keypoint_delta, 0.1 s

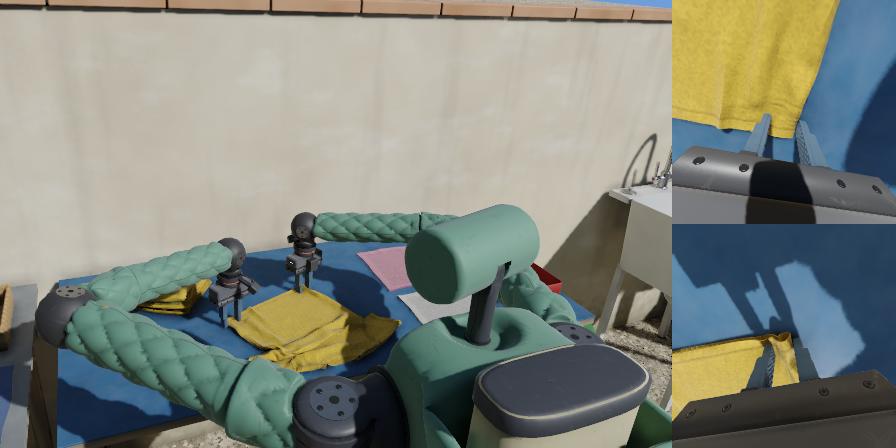R -52 922 1535, 0 100 -1, 70 0 72, 27. L -245 922 1341, 0 100 0, -70 0 -72, 36. Base. Camera 1736, 2 41 91, 100 -5 0

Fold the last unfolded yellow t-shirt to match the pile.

R500502500494499494506499507 L500502501500499498501500498 B500500500
